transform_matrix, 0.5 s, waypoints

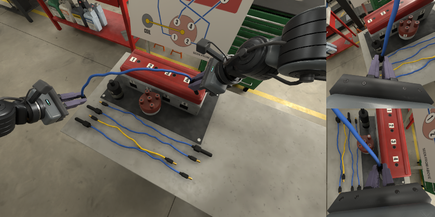R 479 -162 248, 40 33 -85, 83 -53 18, 15. L 514 227 208, 54 -50 -67, -84 -37 -40, 14. Base. Head -10 64. Camera 221 -11 636, 43 -8 -90, -17 -98 0
right matrix: 0.394 0.826 0.402 0.479 0.777 -0.533 0.333 -0.162 0.490 0.181 -0.853 0.248; gripper: 0.015
left matrix: 0.047 -0.838 0.544 0.514 -0.779 -0.372 -0.505 0.227 0.625 -0.401 -0.670 0.208; gripper: 0.014
base: 0.000 0.000 0.000
head: -0.175 1.116

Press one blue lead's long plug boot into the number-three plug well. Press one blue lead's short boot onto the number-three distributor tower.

right matrix: 0.595 0.463 0.657 0.533 0.353 -0.885 0.305 -0.157 0.722 0.050 -0.690 0.258; gripper: 0.000
left matrix: 0.397 -0.662 0.635 0.498 -0.495 -0.738 -0.459 0.127 0.773 -0.132 -0.621 0.215; gripper: 0.000
head: -0.177 1.116
